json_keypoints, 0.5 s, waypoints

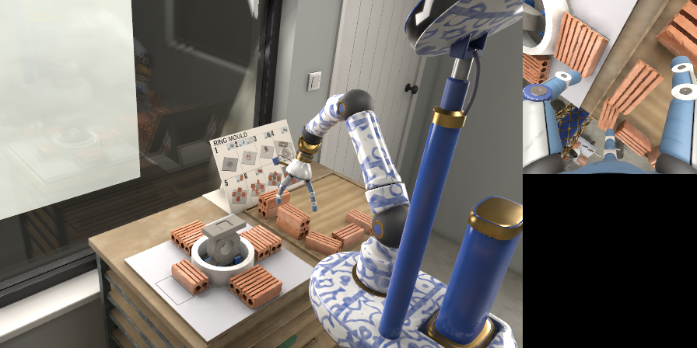R 523 -132 155, -1 34 -94, -1 -94 -34, 142, tips 0 -54 147, 81 47 141, -81 47 141. Base. Camera -384 961 984, 62 -64 -46, -69 -72 7
{"arm": {"points": [524.1, -172.6, 267.6, 524.2, -55.7, 182.0, 522.8, -208.3, 127.3], "thumb": [0.0, -53.9, 146.6], "index": [81.5, 46.9, 141.2], "middle": [-81.2, 47.1, 141.2]}, "base": [0.0, 0.0, 0.000]}

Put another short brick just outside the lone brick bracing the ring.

{"arm": {"points": [524.7, -175.2, 211.4, 526.5, -58.1, 126.3, 524.3, -210.4, 70.9], "thumb": [0.0, -53.8, 146.7], "index": [82.0, 46.0, 141.0], "middle": [-81.7, 46.6, 140.9]}}
